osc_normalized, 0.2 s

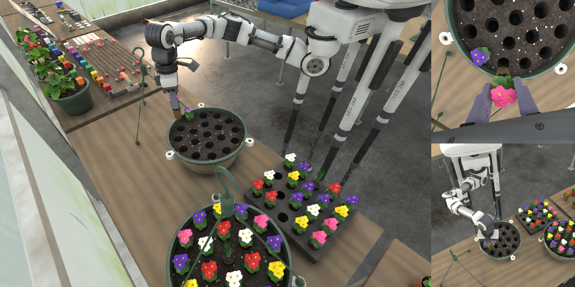R 809 -25 1087, -1 0 -100, 26 97 0, 33. Base. Camera 910 635 1557, -23 -64 -73, -92 39 -5

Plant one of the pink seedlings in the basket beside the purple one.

[-0.001, 0.005, -0.184, 0.012, 0.004, 0.000, 0.42, 0.000, 0.000, 0.000]
